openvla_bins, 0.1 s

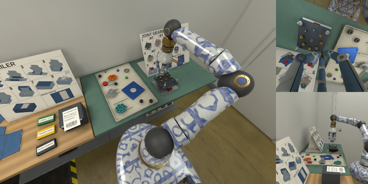R 148 -126 683, -1 60 80, -97 20 -16, 8, tips 0 -11 147, 11 6 147, -11 6 146. Base. Camera 613, 0 -60 -80

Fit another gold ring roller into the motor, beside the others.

141 134 129 128 125 122 0 128 128 128 128 128 128 128 128 128 128 128 128
